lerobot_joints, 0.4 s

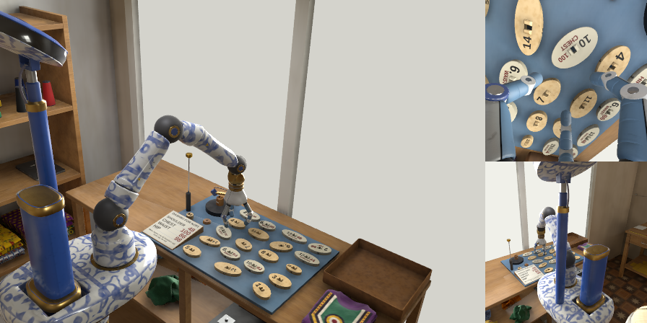R joints 4 38 -14 94 12 49 -20, 546 -127 948, 1 0 -100, 100 -7 1, 75, tips 0 -46 146, 40 22 146, -39 22 146. Torso joints 580. Base. Camera -672 -1130 1960, 70 57 -43, 64 -77 4
{"j1.pos": 4.4, "j2.pos": 37.9, "j3.pos": -14.4, "j4.pos": 94.2, "j5.pos": 12.1, "j6.pos": 48.5, "j7.pos": -19.9, "grip.pos": 53, "thumb_x.pos": 0.0, "thumb_y.pos": -45.7, "thumb_z.pos": 146.1, "index_x.pos": 39.7, "index_y.pos": 22.5, "index_z.pos": 146.3, "middle_x.pos": -39.4, "middle_y.pos": 22.5, "middle_z.pos": 146.2, "t1.pos": 579.6, "forward.pos": 0.0, "left.pos": 0.0, "turn_left.pos": 0.0}

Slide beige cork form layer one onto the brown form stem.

{"j1.pos": 20.3, "j2.pos": 35.2, "j3.pos": -10.7, "j4.pos": 100.4, "j5.pos": 8.4, "j6.pos": 44.7, "j7.pos": -47.9, "grip.pos": 53, "thumb_x.pos": 0.0, "thumb_y.pos": -46.0, "thumb_z.pos": 146.1, "index_x.pos": 39.9, "index_y.pos": 22.5, "index_z.pos": 146.3, "middle_x.pos": -39.5, "middle_y.pos": 23.0, "middle_z.pos": 146.0, "t1.pos": 579.6, "forward.pos": -0.1, "left.pos": 0.1, "turn_left.pos": 0.0}
